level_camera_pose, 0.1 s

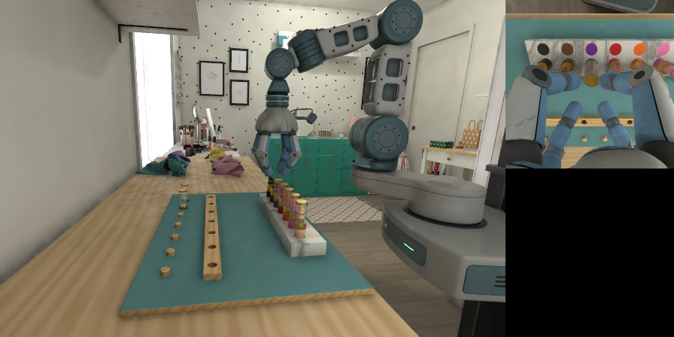R 62 137 695, 0 100 0, -59 0 -81, 38, tips 0 -29 157, 29 0 157, 0 29 157, -28 0 157. Base. Camera 282, 0 20 98, 100 -2 0
R515534424500600500441500419038t500500500i500500500m500500500r500500500 B500500500

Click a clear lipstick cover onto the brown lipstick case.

R505531426500600500441500419039i500500501m500501500
